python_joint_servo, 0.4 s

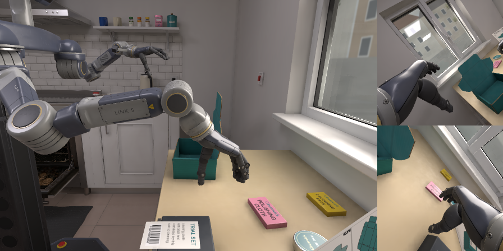R joints 39 70 -53 47 60 -65 -21, 688 -355 954, 1 -4 -100, 96 28 0, 84, tips 15 -3 124, 21 96 125, 4 96 126, -13 96 121, -27 97 106. L joints 93 85 -62 121 95 -40 6, 468 251 1224, 58 -27 -76, -69 32 -64, 96, tips 15 12 123, 21 -106 124, 4 -107 125, -13 -107 121, -28 -101 104. Torso joints 592. Base. Camera 592 -871 1231, 3 96 -26, 100 -3 1
right.servo_j([0.679, 1.215, -0.923, 0.826, 1.043, -1.130, -0.363])
right.gripper.move(0.084)
right.move_thumb(0.015, -0.003, 0.124)
right.move_index(0.021, 0.096, 0.125)
right.move_middle(0.004, 0.096, 0.126)
right.move_ring(-0.013, 0.096, 0.121)
right.move_little(-0.027, 0.097, 0.106)
left.servo_j([1.626, 1.489, -1.075, 2.110, 1.655, -0.692, 0.102])
left.gripper.move(0.096)
left.move_thumb(0.015, 0.012, 0.123)
left.move_index(0.021, -0.106, 0.124)
left.move_middle(0.004, -0.107, 0.125)
left.move_ring(-0.013, -0.107, 0.121)
left.move_little(-0.028, -0.101, 0.104)
torso.move(0.592)
base.move(0.000, 0.000, 0.000)

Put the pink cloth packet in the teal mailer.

right.servo_j([0.684, 1.139, -1.001, 0.822, 0.874, -0.995, -0.018])
right.gripper.move(0.083)
right.move_thumb(0.015, -0.002, 0.124)
left.servo_j([1.626, 1.492, -1.072, 2.109, 1.657, -0.694, 0.103])
left.move_little(-0.028, -0.105, 0.102)
torso.move(0.591)
